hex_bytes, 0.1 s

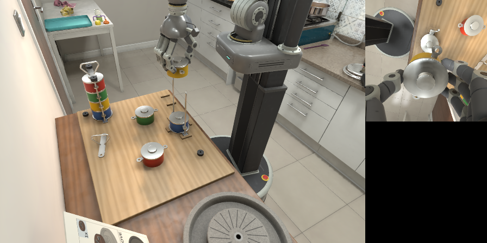R -15 389 816, -1 100 1, -80 0 -61, 77, tips 0 -52 176, 30 38 178, 0 49 178, -30 38 178. Base. Camera 701, 1 64 77, 100 -1 0

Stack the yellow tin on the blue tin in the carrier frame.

85D84884B7E8806783966800800800800800800800800800800800800800800800
